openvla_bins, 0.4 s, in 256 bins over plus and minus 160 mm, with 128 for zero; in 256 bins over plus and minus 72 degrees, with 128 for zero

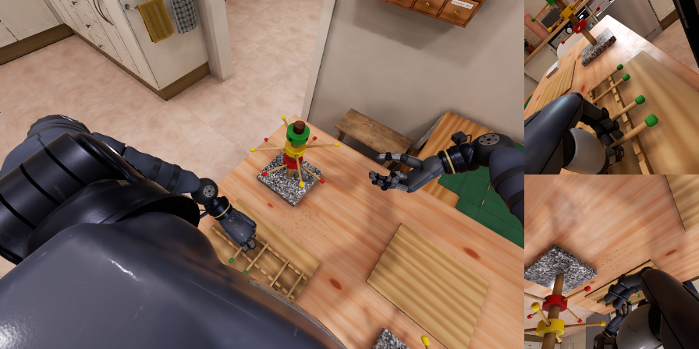R 314 -21 618, -92 -24 31, -3 83 56, 42, tips 15 18 125, 24 76 126, 7 75 125, -9 40 66, -21 39 59. L -57 219 712, 15 60 78, -76 -44 48, 4, tips 15 -37 124, 24 -56 125, 6 -55 125, -9 -40 61, -21 -40 55. Base. Head 38 59. Camera 763, 0 -51 -86

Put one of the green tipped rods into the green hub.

128 128 128 128 128 128 112 128 128 128 128 128 128 128 128 128 128 128 128 128 128 128 128 120 115 128 128 128 0 128 128 128 128 128 128 128 128 128 127 127 126 127 127 125 128 128 128 128 128
